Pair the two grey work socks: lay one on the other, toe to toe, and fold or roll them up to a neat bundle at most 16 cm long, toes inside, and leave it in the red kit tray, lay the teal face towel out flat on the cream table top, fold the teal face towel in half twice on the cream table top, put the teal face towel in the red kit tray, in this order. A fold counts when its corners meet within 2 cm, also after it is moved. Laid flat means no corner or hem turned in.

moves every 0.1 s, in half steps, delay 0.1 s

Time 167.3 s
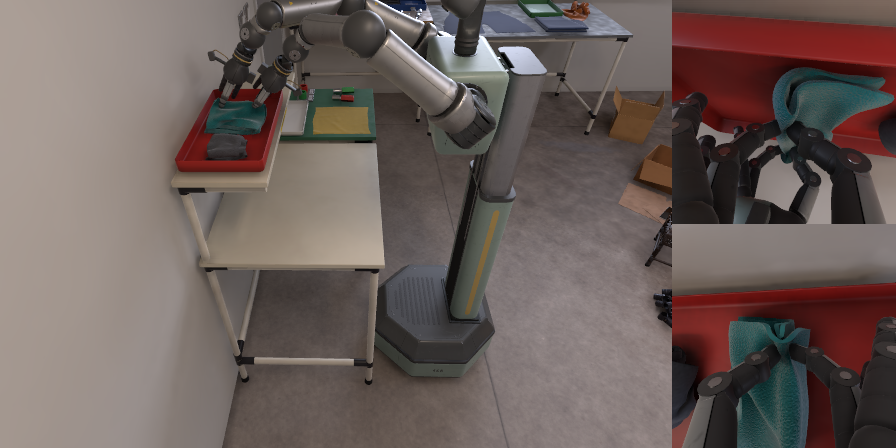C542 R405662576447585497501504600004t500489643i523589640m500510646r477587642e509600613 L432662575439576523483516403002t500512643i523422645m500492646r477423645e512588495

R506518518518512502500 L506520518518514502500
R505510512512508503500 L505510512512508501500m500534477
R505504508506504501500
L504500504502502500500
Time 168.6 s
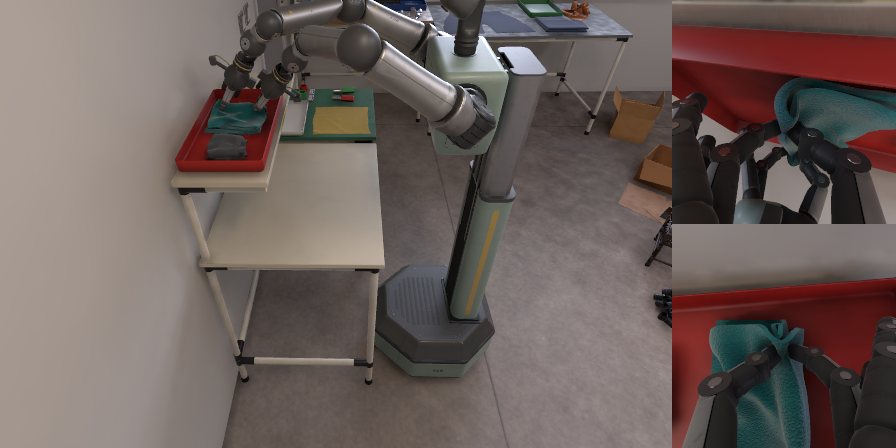C542 R405660574445584499502502600004t500489643i523589640m500510646r477587642e510599614 L432660573438574525481517403002t500511643i523422645m500492646r477423645e515585494

R501438448462474505500 L501436446468472505500e536462565
R501440440465474509500 L501438440469472509500
R500444438467478511500 L498442436473474511500
R500450438475482512500 L498448436479478512500
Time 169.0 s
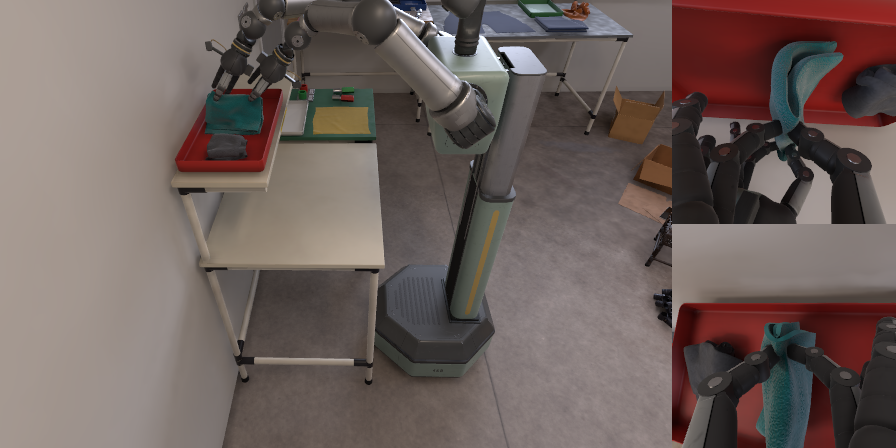C542 R404647562444576468483528595004t500488644i523589640m500509646r477587642e511599624 L432647561432573495501494400002t500512643i523422645m500493646r477423645e523577505

R501458444481486514500m500466478 L501458442483482514500
R502470454487490511500 L502470456489488511500m500533478
R503482472493494509500 L504482474495494507500
R503496492496498502500 L503496492496496502500
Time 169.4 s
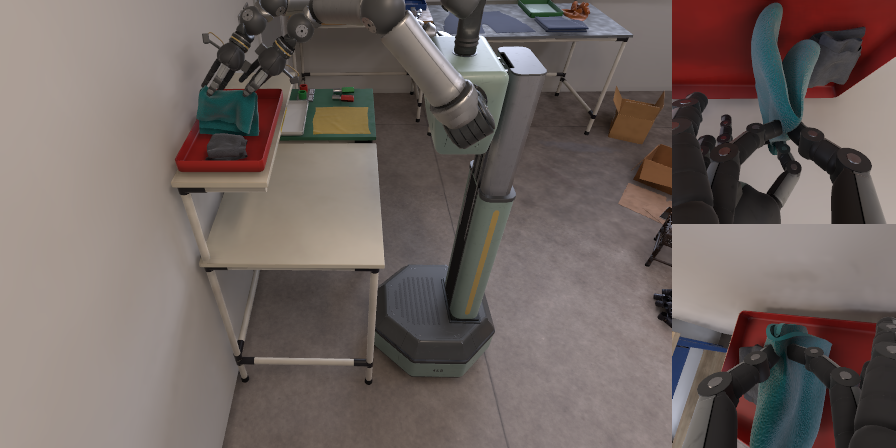C542 R404639551442567453472537588004t500488644i523589640m500509646r477587642e510600625 L431639550428567480513485402002t500512643i523422645m500493645r477423645e526574506

R503512510500500496500 L503512508498498498500
R502524526501500492500 L502524526499500492500
R501534538501502490500 L501532538501502488500
R503540552505504488500 L505540550505506488500
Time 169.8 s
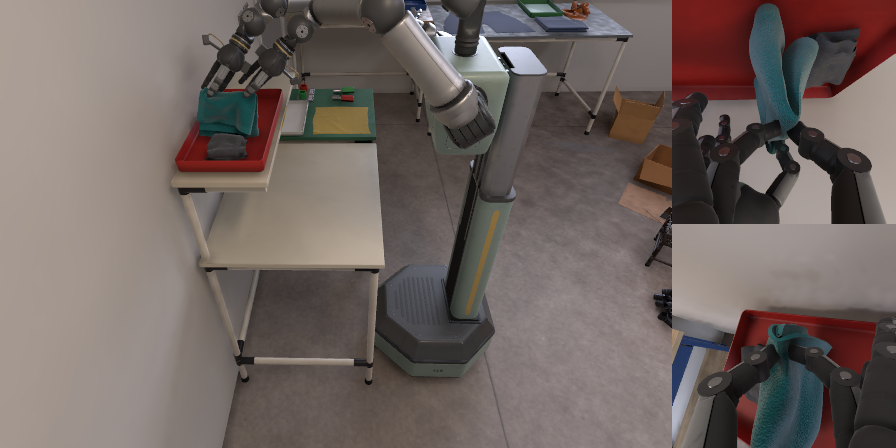C542 R404642554444568453473538588004t500488644i523589640m500509646r477587642e510601627 L431642553431569479513483402002t500512643i523422645m500493645r477423645e524577511

R506544562509506485500 L505546560509508485500e479528530
R506542566515510485500 L506544566513512487500e478528524
R506540568519512488500 L506540568519514488500e474528506
R508538566525516490500 L506540566525518490500e471528487
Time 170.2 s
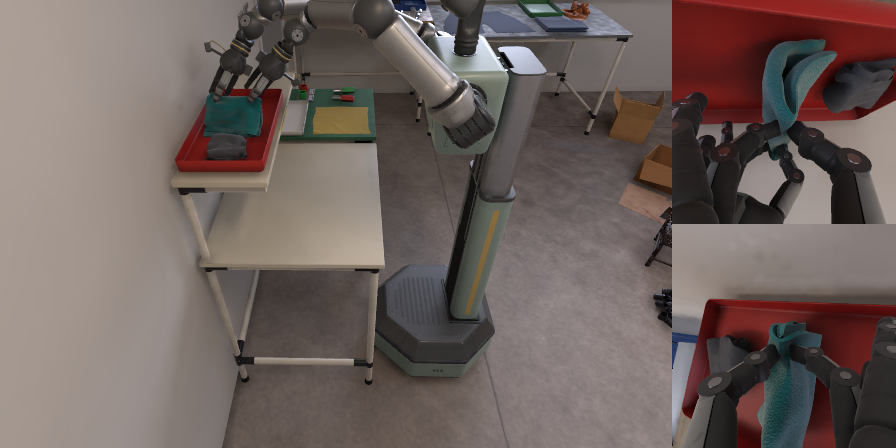C542 R404652568449577462482534593004t500488644i523589640m500509646r477587642e510602629 L432653567437577489504490401002t500512643i523422645m500493646r477423645e519582515

R506540566531520491500 L506540564527522491500
R505540560537522493500 L506542562530524493500
R505538556540522494500 L505542556532526495500
R504532548536520497500 L504534548530524497500
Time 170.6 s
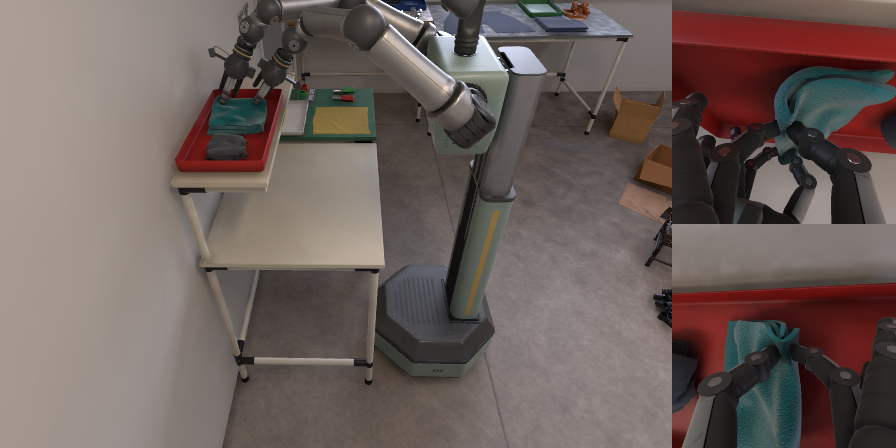C542 R405662583451586489498511599003t500488644i523589640m500510646r477587642e510600621 L432662582442580515488510401002t500512643i523422645m500492646r477423645e512589507

R505526538530516497500 L506526540526518500500
R507518528520512498500 L505518528518512500500
R506510518512508501500 L505510516512508499500
Rm500465477 L505502510
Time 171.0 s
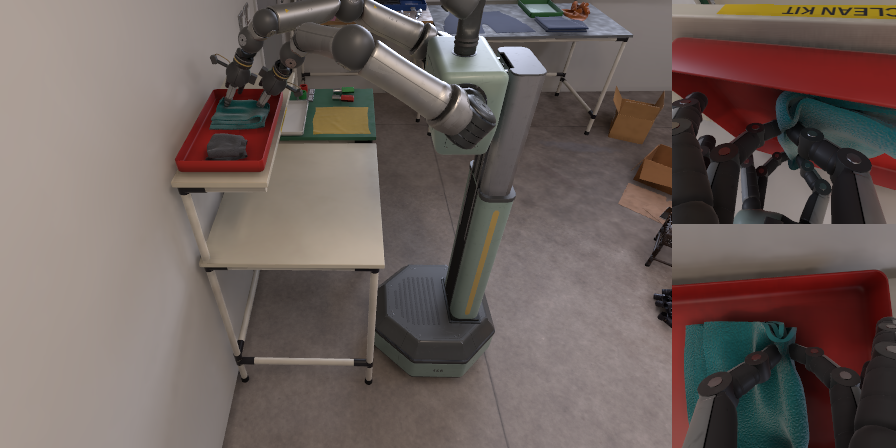C542 R405667591452587510508493599003t500489643i523589640m500510646r477587642e509601614 L432667589445576534477526406002t500511643i523422645m500492646r477423645e508594500

hold
hold
hold
hold
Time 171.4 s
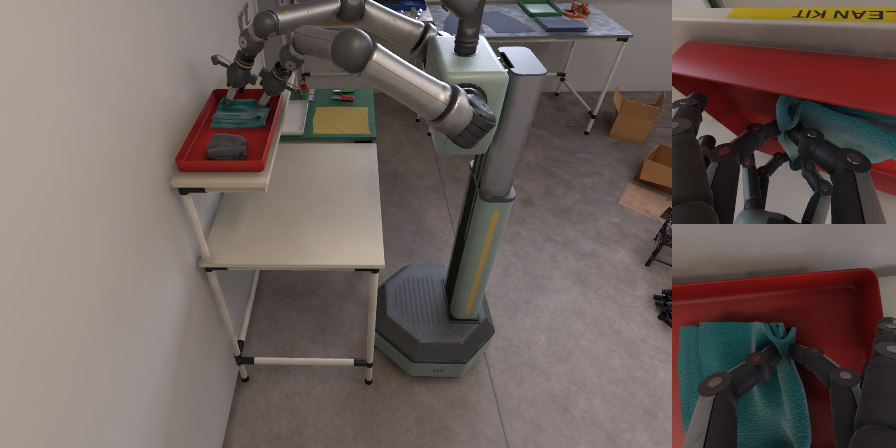C542 R406667591452587512509492599003t500489643i523589640m500510646r477587642e509601613 L433668590446576536476528407002t500511643i523422645m500492646r477423645e508595500

hold
R504492496498498500500 L503492494498500502500
R503484490496498500500 L503484488496498502500
R504472482492496503500 L502470480492494503500
R503460472486492503500 L503458472488490503500e522470518
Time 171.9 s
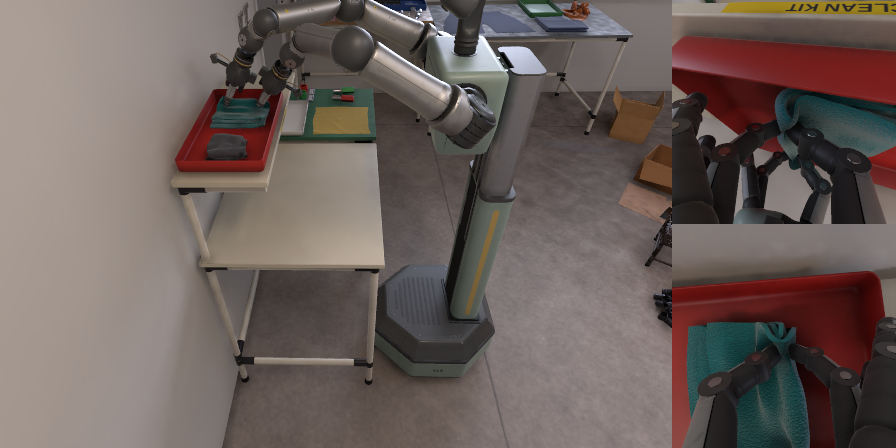C542 R405664589451587508507495600003t500489643i523589640m500510646r477587642e509600614 L432665588445576533478524406002t500511643i523422645m500492646r477423645e509592500

R503444464480488506500 L503444462482486504500e530460523
R504436457478488506500 L502434456480486506500e530460525
R506428457479488508500 L504426455483486508500e534460521
R508422455479486508500 L506420453483486508500
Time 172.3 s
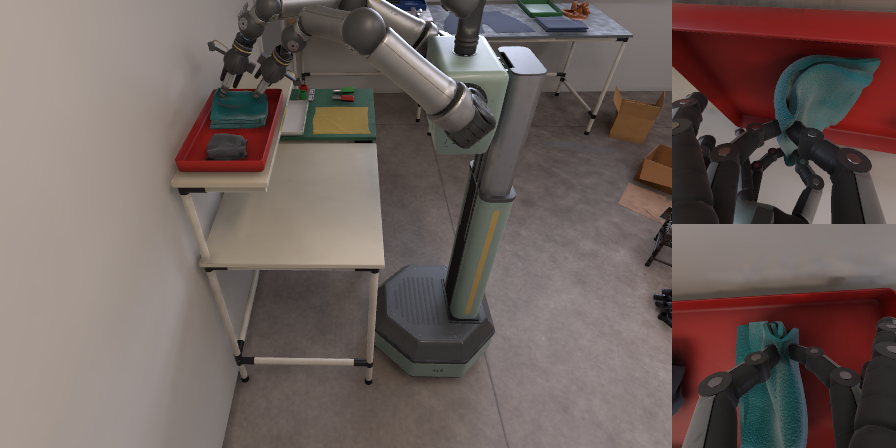C542 R405651580447585491498510599003t500488644i523589640m500509646r477587642e512596618 L432651579439577517486511402002t500511643i523422645m500492646r477423645e517583504

R516418458481488508500 L516418456484486505500
R529420465486492503500 L529420465488490503500
R550428475491494495500m500466478 L550426475493494495500
R573442483497498484500 L571440484497498484500
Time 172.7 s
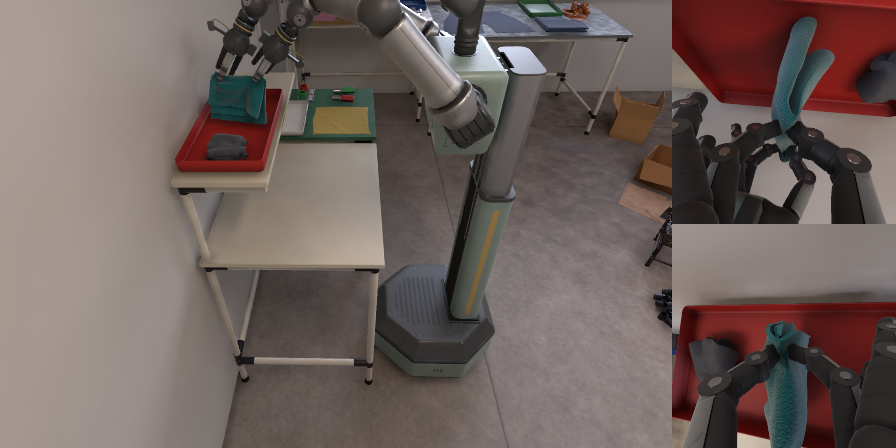C542 R411634572447582478491521597003t500488644i523589640m500509646r477587642e516589621 L438635571437578506494503400002t500512643i523422645m500492646r477423645e526574504

R596460497502502474500 L594460495500500474500e532474493
R613480508505502469500 L611480506503502468500e527478489
R622500519507504469500e538460521 L622498517505504469500e518486482
R627516527508504473500e550456538 L627516525508504473500e508494475
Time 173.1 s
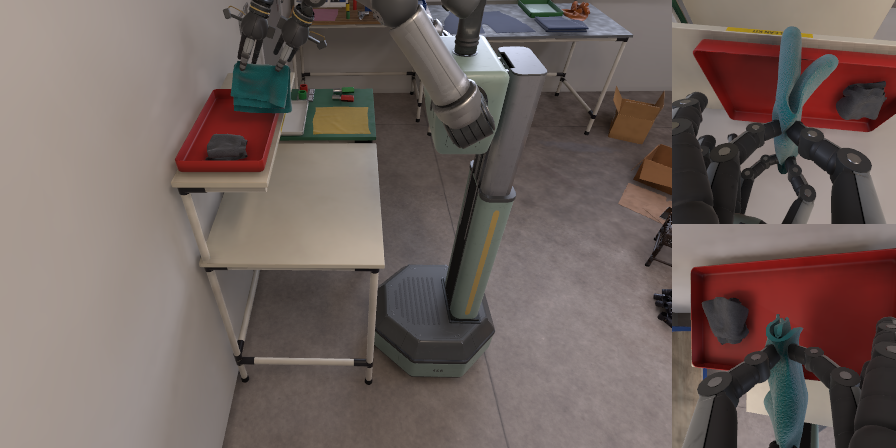C542 R434629573464591481496519598003t500488644i523589640m500509646r477587642e524580624 L461630572454589509492506400002t500512643i523422645m500492646r477423645e532569501

R627530533510504479500e553462557 L625530531508504479500e500500474
R626540539510504483500e550472566 L624540533507504485500
R618552541511504487500e540486567 L618552537507504489500
R604562545511504489500 L604560541509504491500
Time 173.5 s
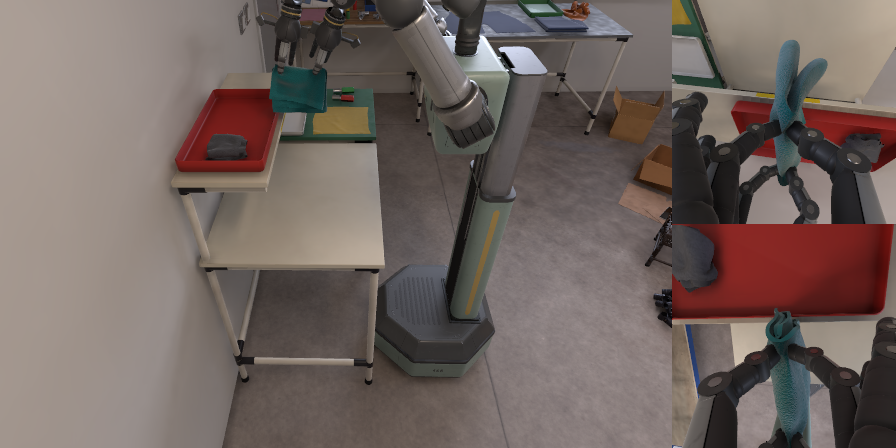C542 R461637581475596488501513599003t500488644i523589640m500509646r477587642e536574639 L488638579465592515491513401002t500512643i523422645m500492646r477423645e532569496

R583576551513502491500 L583574547511504491500
R559588557513502491500 L559586553511504491500
R538604563513504493500 L538602561511504493500e451544541
R522612568516504495500 L522610566514504495500e450552551
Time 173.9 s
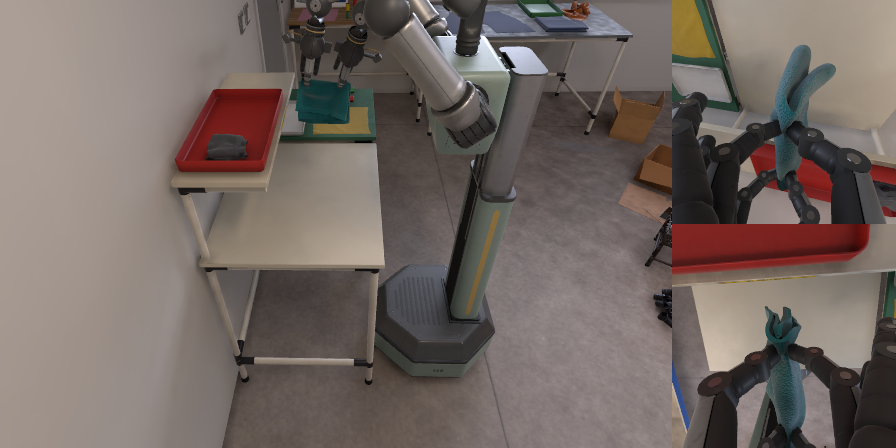C542 R474657593480598497503503600003t500488644i523589640m500509646r477587642e537578651 L502657591470593524489521403002t500511643i523422645m500492646r477423645e523576501

R514614569516502495500 L514614567514506497500e449560555
R512616567514502495500 L514618567514506497500e449568559
R512614563514504497500 L512616563514504497500e453572559
R511614559514504497500e461554516 L511614559514504497500e459576554
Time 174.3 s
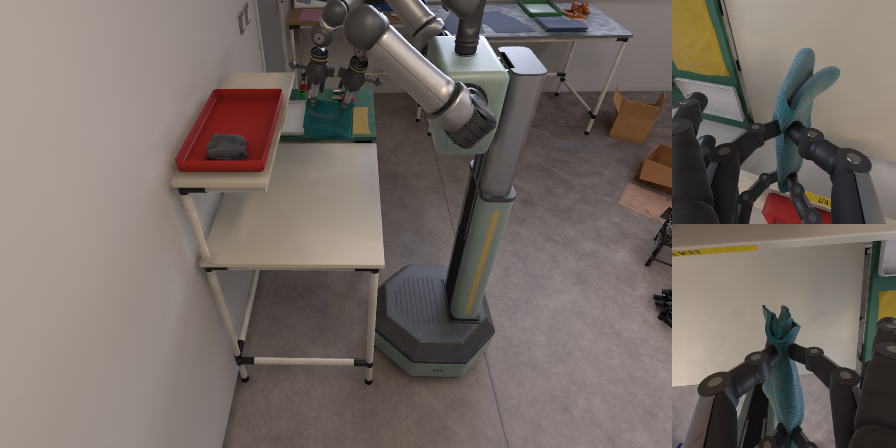C542 R477682608484598508505493600003t500489643i523589640m500509646r477587642e532587657 L504682607474591533487530406001t500511643i523422645m500492646r477423645e513590514

R508612547514502497500 L508614547512506497500e462578546
R507610537512502499500 L505612536512504499500e465582537
R504600520510502501500 L502604520512504499500e470576523
R502596504510502499500 L505600506510504499500e473572513
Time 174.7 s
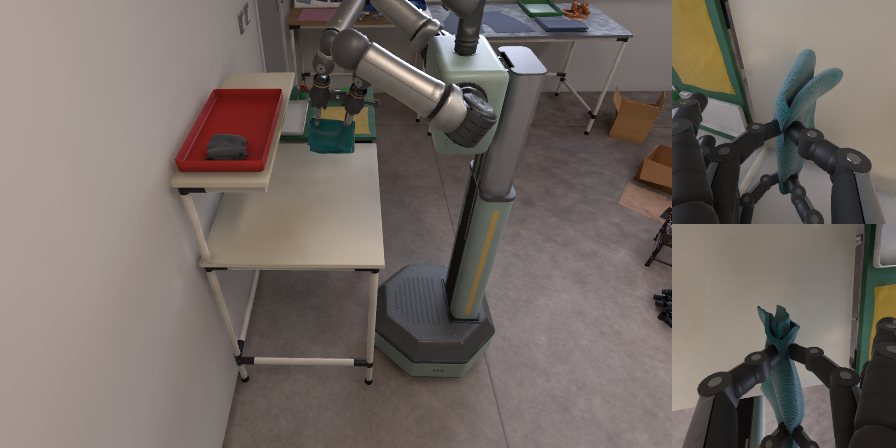C542 R478707617486598517507484598003t500489643i523589640m500510646r477587642e523599657 L505707616477588541485538409001t500511643i523422645m500492646r477423645e506606523

R501588488508500499500e449558471 L501590488508502501500e476564500
R502580474504500502500e452570476 L500580474e477558490
R500568460e455564466 L498570458502502500500e478548476
R499558448 L499562446e479538466
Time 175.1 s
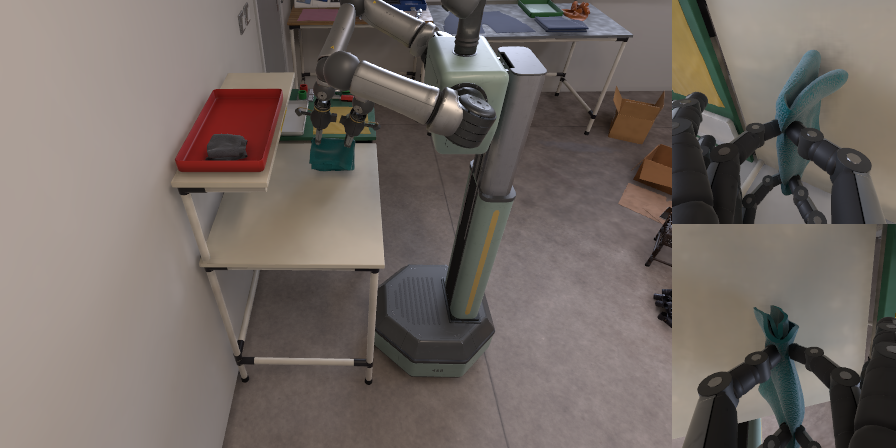C542 R478725613486597521507480598003t500489643i523589640m500510646r477587642e513612651 L505725611477587544484542410001t500511643i523422645m500492646r477423645e501618522

R498550436 L498550436e482528459
R499546428 L499546428e484524453
R499540426 L499542426
R499538428498500500500 L499540428498500500500
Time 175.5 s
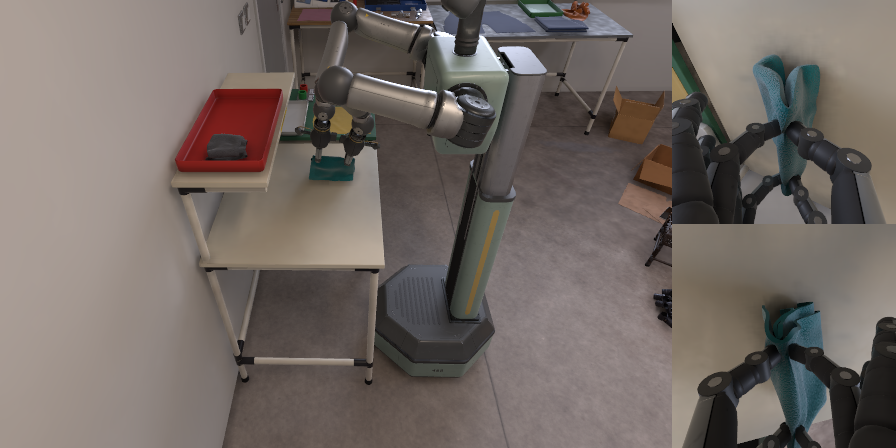C542 R477736598486597521507480598003t500489643i523589640m500510646r477587642e505620637 L504736597477587544484542411001t500511643i523422645m500492646r477423645e498624512

R499540428494500501500 L500540430496498500500
R500540430494498501500 L500540430494498501500e489532449
R500538432494498501500 L500538432492498501500e490548433
R500536434492500501500 L498536434492498501500e491560428
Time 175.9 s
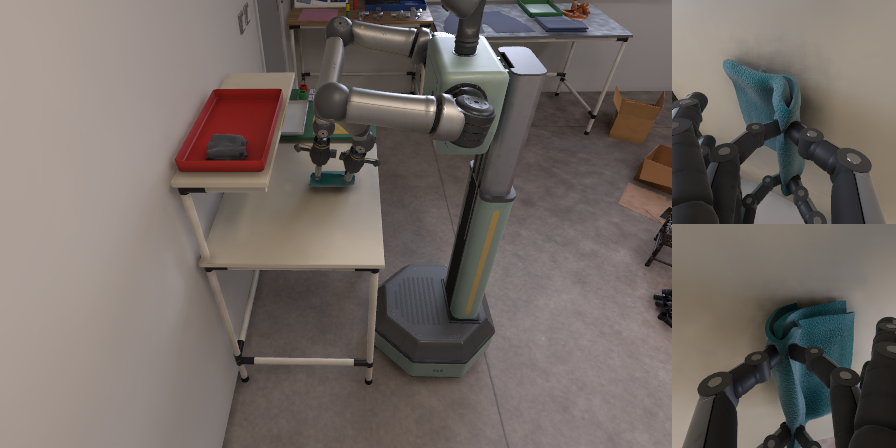C542 R477745583486598517506484599003t500489643i523589640m500510646r477587642e501628626 L504745582476588540485538409001t500511643i523422645m500492646r477423645e495631501

R499532444492500503500 L499532444492498501500e497546446
R500524458492498503500 L500524458494498501500e499532462
R502516474494498501500 L502516474496498500500e501524472
R501508486496500500500 L503510486496500500500e500524478
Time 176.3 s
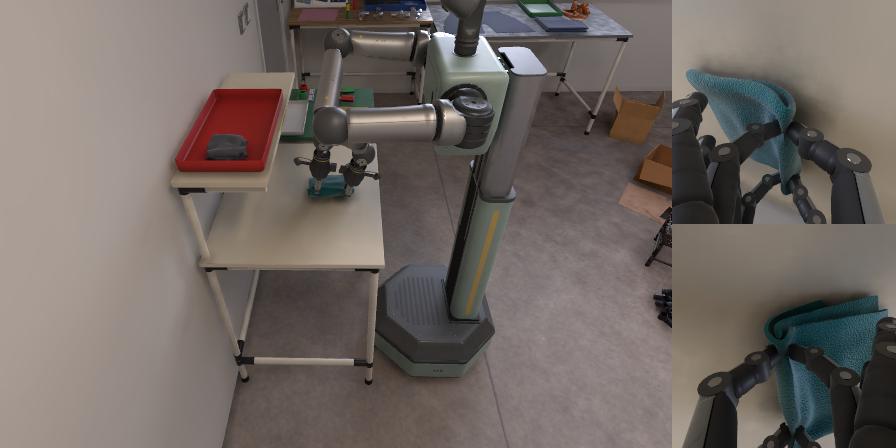C542 R476750573485598512506489599003t500489643i523589640m500510646r477587642e500633620 L503751572475590536486534407001t500511643i523422645m500492646r477423645e495639491

R501502494 L501504494
R502500498
hold
hold
R502498500
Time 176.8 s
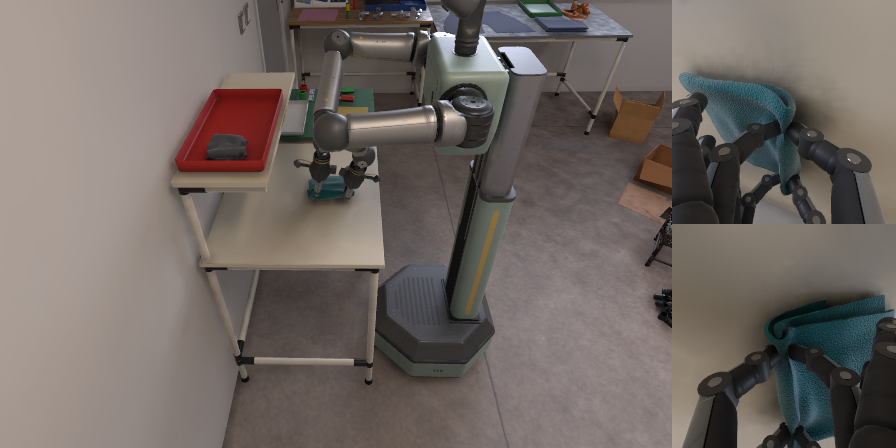C542 R476751572485598511506490599003t500489643i523589640m500509646r477587642e500634620 L503751571475590535486533407001t500511643i523422645m500492646r477423645e495641490

hold
hold
R500498500 L500498502
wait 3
R502496500t500518491i500501499m500469481r500504497 L502498498t500484492i500498499m500530481r500497499
R502496498t500503497i500506495m500488492 Lt500498498i500488494m500511493r500488494
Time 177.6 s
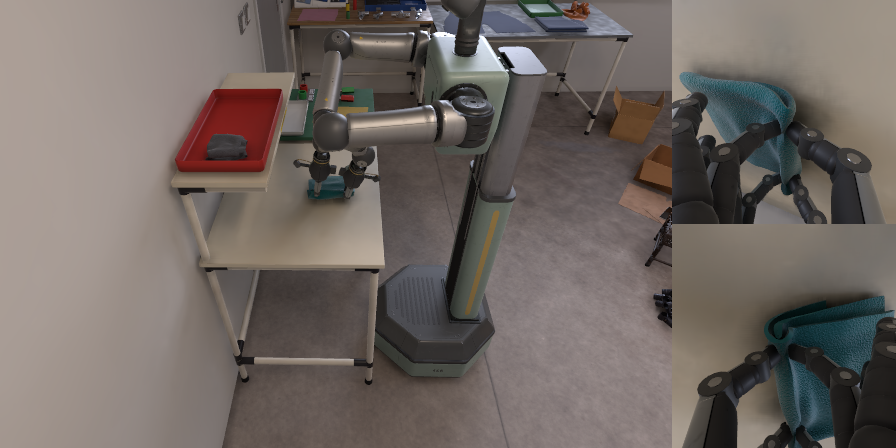C542 R476751572485598511506490599003t500489643i523589640m500510646r477587642e500634620 L503751571475590535486533407002t500511643i523422645m500492646r477422645e495641490

R502494496t500486501i500510492m500512500r500510493 L502496496t500514502i500482490m500487500r500482490
R502494496t500481501i500513490m500520500r500517487 L502494496t500520502i500485491m500478501r500479486
R502492496t500480501m500523501r500515488 L502492496t500521502i500488491m500476501r500487491
R502492496t500487501m500515501r500508493 L502490496t500513501i500492493m500484501r500491493
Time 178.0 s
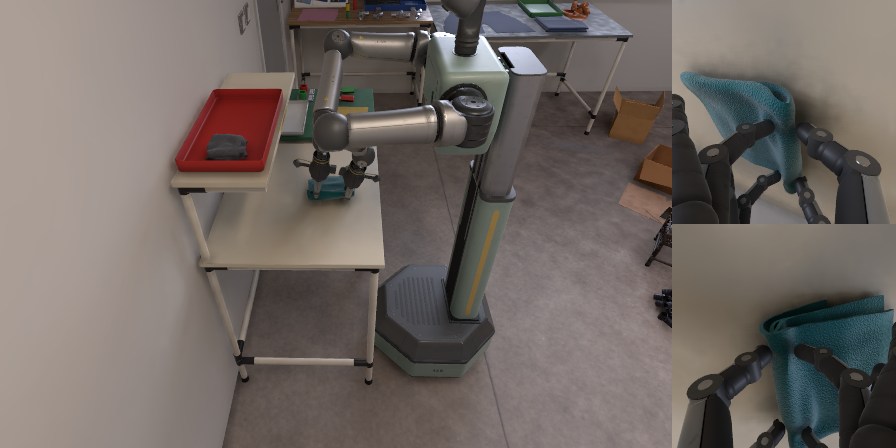C542 R476750571485598511506490599034t500473645i523601630m500525646r477599633e500633619 L503750570476590535486533407034t500527645i523405635m500475647r477401633e495640489

R502486498t500494500m500505500r500504496 L502484496t500505500i500493494m500494500
R502478502t500499500r500504496 L502478502i500495496m500499500
R503470516496498500500m500499500r500504496 L503472516492496501500m500501500
R503466532490494499500t500499500m500500501 L503468534484492501500t500501500m500501500
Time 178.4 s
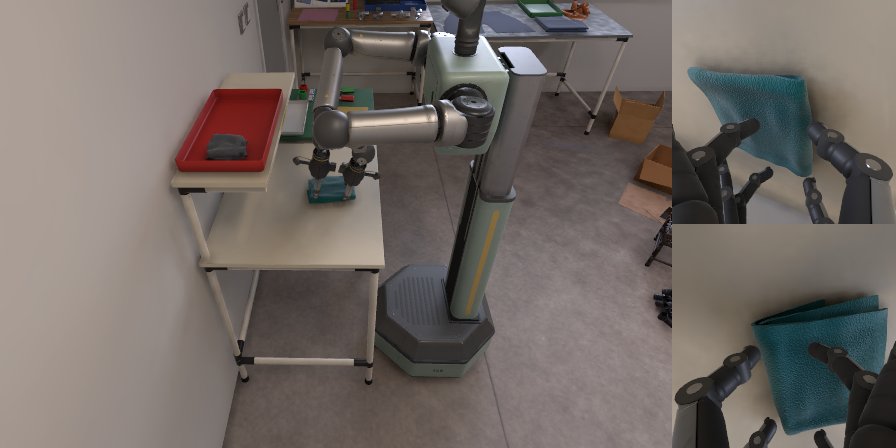C542 R476746572485598510505491599045t500468645i523603629m500531646r477599632e501630622 L503746571475591533487531406045t500532645i523397629m500469647r477398630e495637491

R503470556484492499500 L501470558474486502500m500501500e506462634
R505478574480490500500 L505476578464482503500m500499500
R507492582480488500500 L506490590464482505500m500499500
R505502582482490500500e546524624 L508502592472484505500
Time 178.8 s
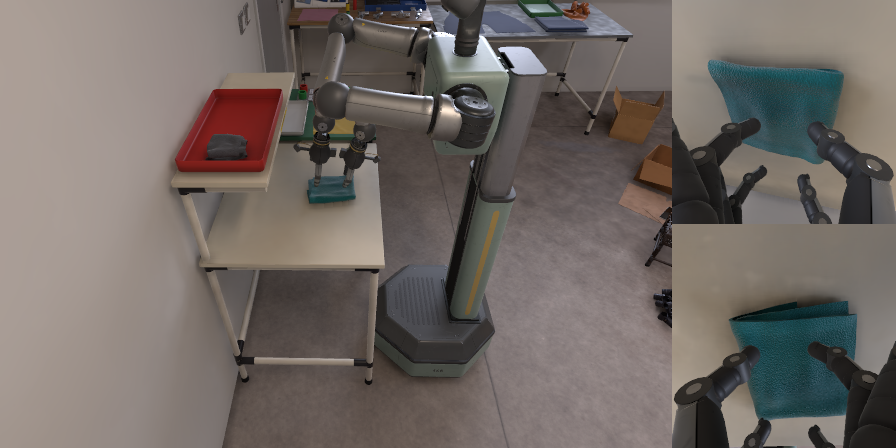C542 R477741586485599496498504600046t500467645i523603629m500531647r477599632e506626645 L503742586471595510498509400046t500533645i523397629m500469647r477398630e499632524

R505512574m500500499e541534599 L507512580484490501500
R504518564496498500500e532526563 L506516568494496501500
R504516542e522516538 L504514546e520536540
R502510524e514516525 L503508528500500502500e507544515
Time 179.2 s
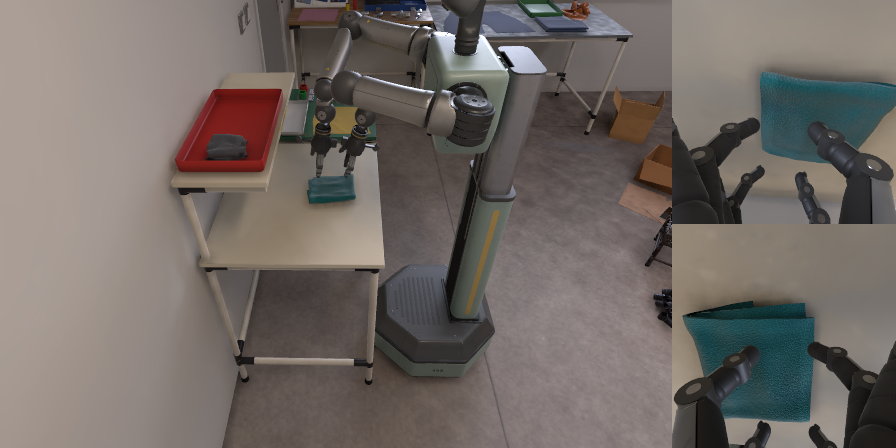C542 R477745600485598490495509599046t500467645i523603629m500531646r477599632e514632662 L505745601470595500503501400046t500533645i523397629m500469647r477398630e507638541

R501504510e507510511 L501504512e504530502
R502500504e502504504
Re500500500
hold
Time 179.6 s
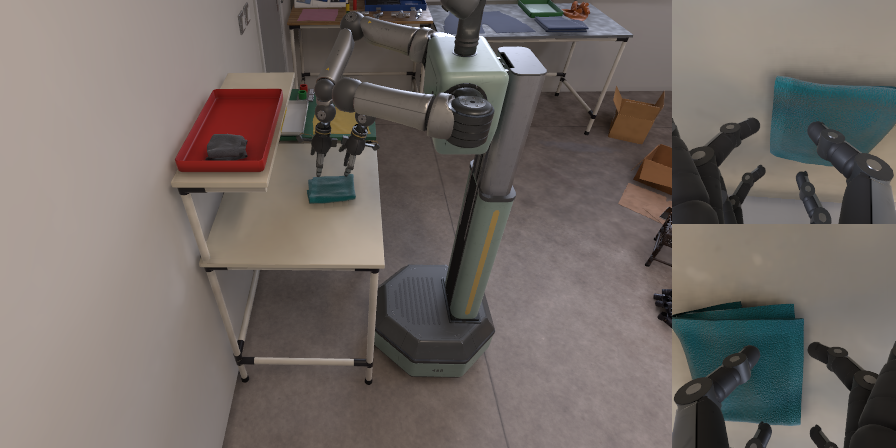C542 R477745602485598490495509599046t500467645i523603629m500531646r477599632e515633664 L504746602470595500503501400046t500533645i523397629m500469647r477398630e507641542

hold
L502498498
L502498496
R500498496
L502498496
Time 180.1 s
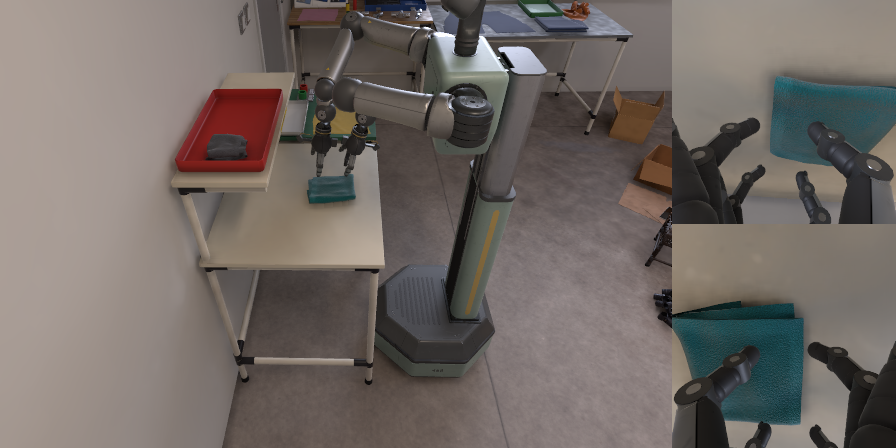C542 R477745602485598490495509599046t500467645i523603629m500531646r477599632e515633663 L504746602470595501503501400046t500533645i523397629m500469647r477398630e507641542

hold
hold
hold
R502504498 L502504498
R502512498 L502512498
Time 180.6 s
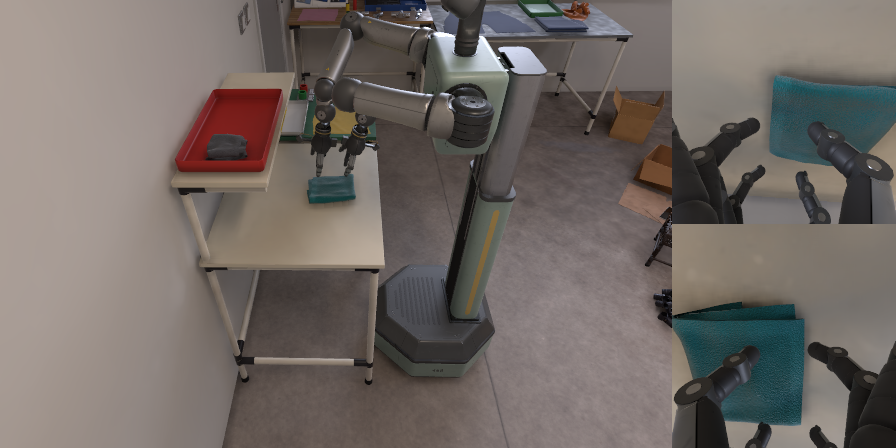C542 R477746601485598490495509599046t500467645i523603629m500531646r477599632e515633663 L504746602470595501503501400046t500533645i523397629m500469647r477398630e507642542

R502522498 L502524498
R504532498 L502532500e502536500
R502536498 L502536500e502540498
R502534498 L502534498e502538496
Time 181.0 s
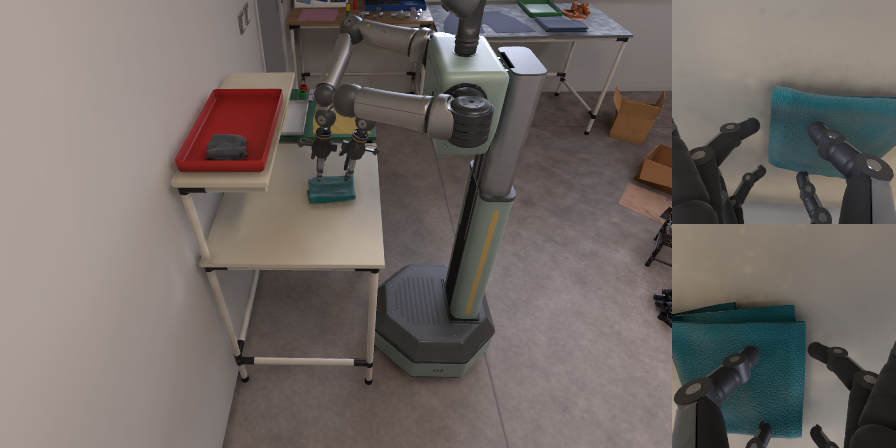C542 R477753601485598490495509599046t500467645i523603629m500531646r477599632e513637662 L504753602470595500503501400046t500533645i523397629m500469647r477398630e507648542

R502526498 L502526498
R502518498t500501500m500499500r500504497 L504518498t500498500m500502500
R502508498t500505500m500496500 L504514496t500496501m500505500
R502504496502500500500 L502512496504500500500
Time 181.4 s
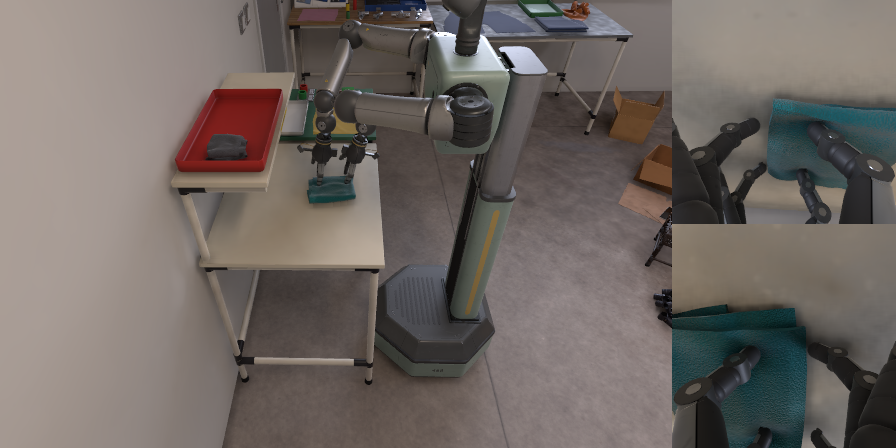C542 R477756601484598490495509599044t500468645i523603629m500530646r477601631e513639661 L504755602469595499503500400043t500531644i523397629m500470647r477398630e508651542

R502504496m500496500 L501512494506500497500t500497501m500505500
R502504496504500500500t500504500m500496500 L503512494508500497500t500501501m500505500
R502504496t500504500m500496500 L503512494m500505500
R502504496t500504500m500496500 L503512494506502499500m500505500
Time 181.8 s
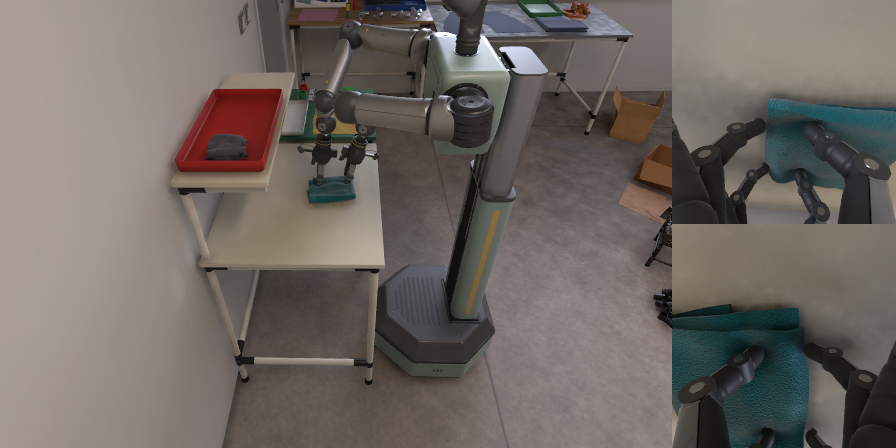C542 R477756600484598491495509600035t500472644i523603629m500525646r477603629e512640660 L504755601469595501502501400034t500528644i523397629m500476647r477398630e507651540

R502504496504502500500t500504501m500496501 L503512494506502499500m500505500
R502504496m500496501 L503512492508500499500m500505500
R501504494504500500500t500504501m500495500 L503512490m500505500
R501504494504500500500t500504500m500494499 L503512490m500505500
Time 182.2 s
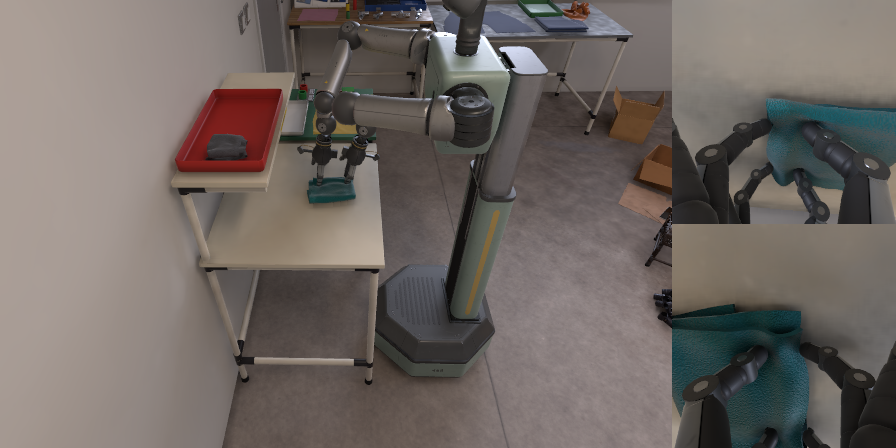C542 R477756599484598492496508600028t500476645i523603629m500522647r477603629e511640658 L504755600469595503502503400026t500525643i523397629m500482647r477398630e506650538

R501506494t500504500m500494499 L503512492m500505500
R502506496504500500500t500504501m500494500 L503512490506502497500m500505500
R502506496t500503501m500495500 L503512490m500505500
R502506496506502499500t500503501m500495500 L503512488506500499500m500506500
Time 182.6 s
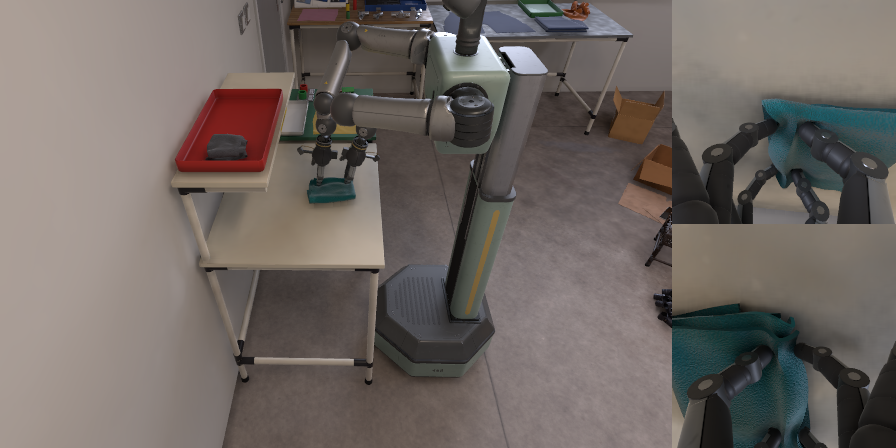C542 R477756597484598493495507600018t500481644i523603629m500516647r477603629e510640657 L504755599469595505501505400018t500523642i523397629m500487647r477398630e505650536

R502506496t500504501m500494500 L503512488m500506500
R501506494m500494499 L503512488m500506500
R501506494504500500500t500504500m500493499 L503512488504500498500m500507499
R502508496t500504500m500493499 L503512488m500507499
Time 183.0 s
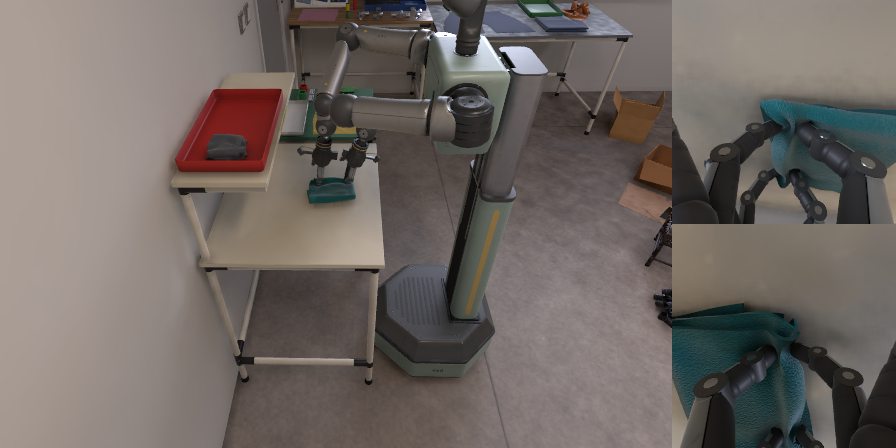C542 R477756596484599494496505600011t500484645i523603629m500513647r477603629e509639655 L505755598469595506501507400012t500521642i523397629m500492648r477398630e504650534

Rt500499500m500493499 Lm500508499
Rt500504499m500490496r500499501 Lt500505503m500504498
Rt500513495i500497503m500476488r500496503 L501512494502500500500t500496501i500502502m500517491r500501501
Rt500522490i500494505m500465478r500494505 Lt500487497i500505504m500529481r500504503
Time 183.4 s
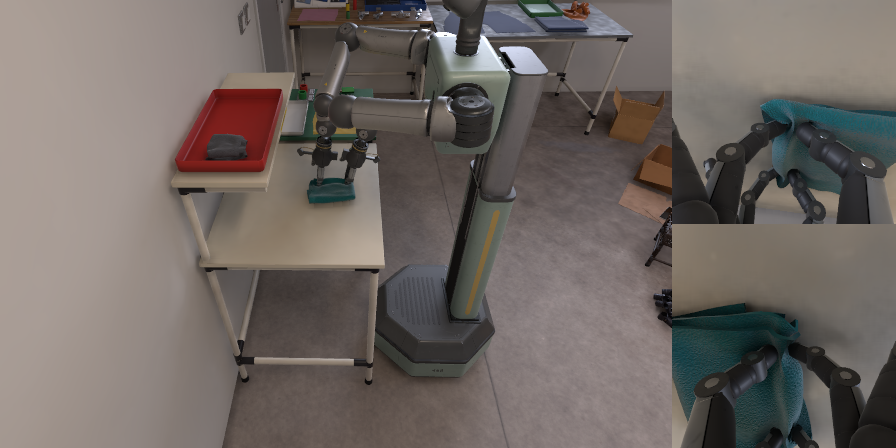C542 R477756596484599495496505600007t500486644i523602630m500510647r477601630e509640654 L505755597469595507501507400005t500520641i523397629m500497646r477398630e503650534

Rt500524488i500492506m500464476r500494505 Lt500481494i500508506m500534475r500507506
Rt500522489i500494505r500494505 Li500507505r500507505
R500504500i500494505m500466478r500494505 L502510498i500506505m500532477r500506505
R502498498i500493505r500493505 L504504496i500507504r500507505
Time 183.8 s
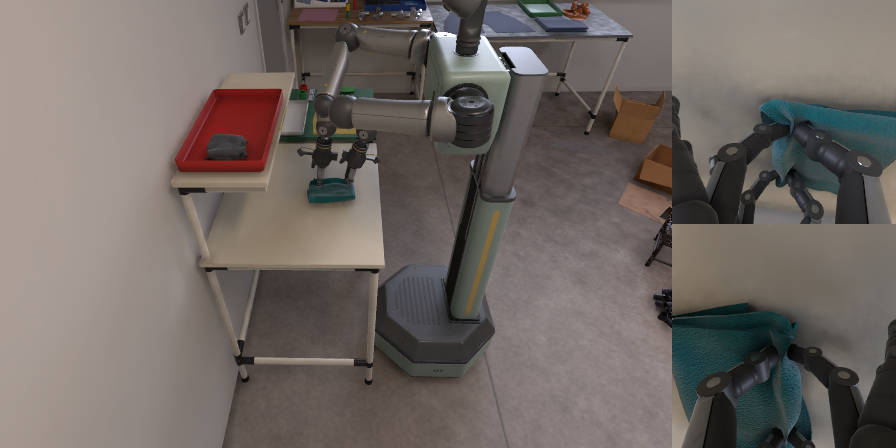C542 R478756596484599495496504600003t500488643i523595636m500508646r477594636e509640654 L505755596469595507501507400001t500517641i523405636m500499645r477406636e503650533

R501488494i500494504r500494504 L503494492i500507504r500507504
R501474488 L503478486i500507504m500533476r500505503
R500464482i500496502r500496502 L502466480t500483493i500507504r500504503
R503466484i500496503r500496502 L504468482i500507504m500534475r500506503
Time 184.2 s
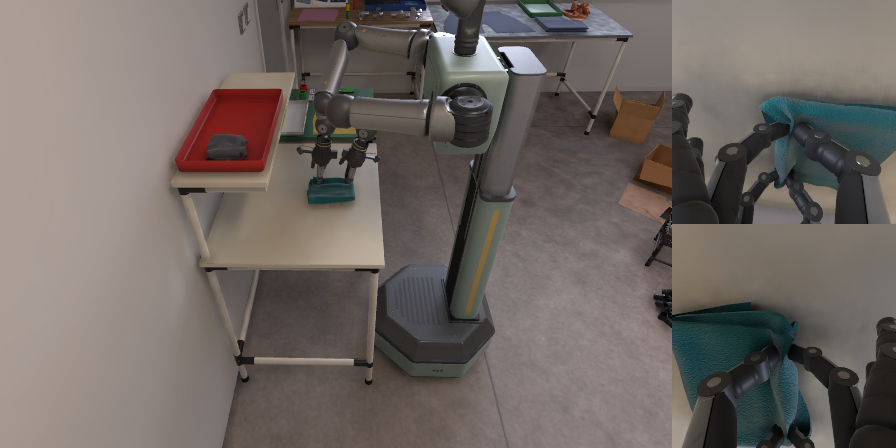C542 R477751594485599495496504600002t500488643i523588640m500508646r477588640e509637653 L504751594469595507501508400001t500517642i523414641m500499646r477412640e502648530

R505476489i500495503r500496502 L505478489i500507504r500504502
R502488496r500495503 L502488496i500506503r500501500
Ri500501499r500495502 Lt500482493r500502501
Ri500500499r500496502 Lr500504502
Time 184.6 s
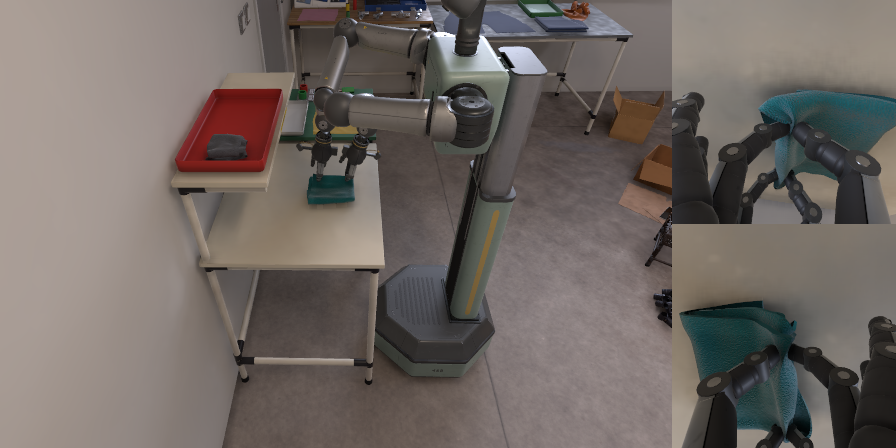C542 R477748593485599496496504600002t500488643i523584643m500508646r477582643e509635653 L505749593469595508501508400001t500517642i523421645m500499646r477416643e501646529

Ri500499500 Lr500504502
Ri500497502r500497501
R504494496i500495502 L504496496r500502501
R503486492i500496502 L503488492
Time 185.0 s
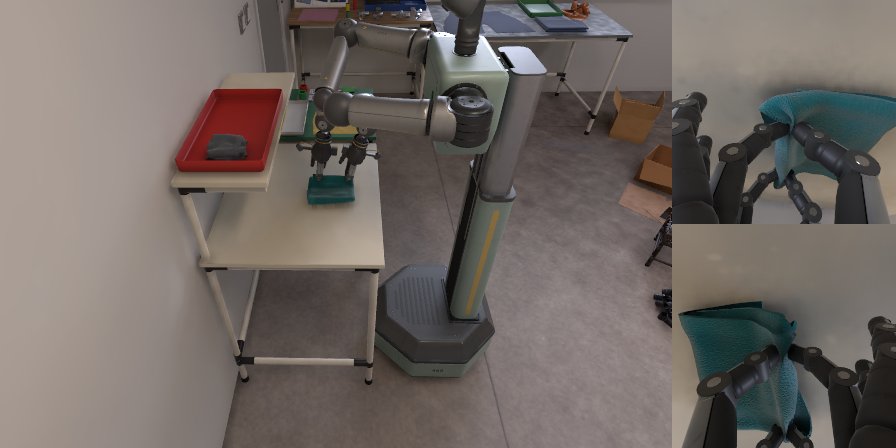C542 R478748592485599496496504600002t500488643i523582644m500508646r477578645e509635653 L505748593469595507501508400001t500517642i523422645m500499646r477420644e501646529

R500474482i500498500 L500474482
R501458470i500498501 L499456472e488462475
R500442458 L498442460e491432471
R499430444 L501432444e490420457
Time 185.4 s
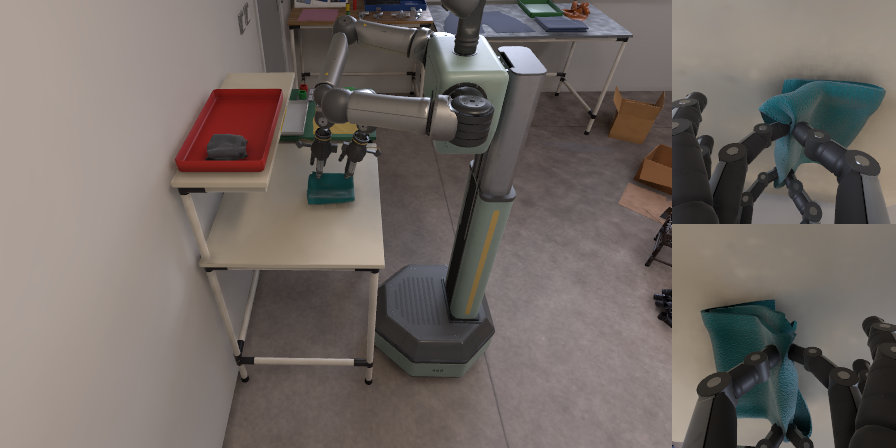C542 R477740587484599495496504600002t500488643i523578645m500508646r477577645e508630650 L504740588469595508501508400001t500517642i523422645m500499646r477421645e499637525

R500430434i500499500 L500430430e493410442
R499432420 L499432418e496414430
R500446412 L498446410e497440418
R497464406 L497464406e496466408
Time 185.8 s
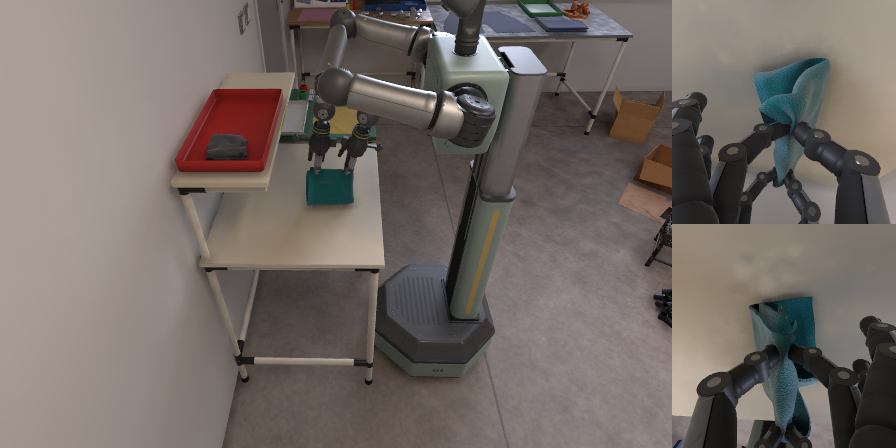C542 R477726570484599495496504600002t500488643i523577645m500508646r477577645e504622637 L504726571469595508501509400001t500517642i523422645m500499646r477421645e498620510

R497486402 L497486404e495484402
R499508400 L497510402e497502404
R499528402 L497528404
R500542408 L500542410e499548400
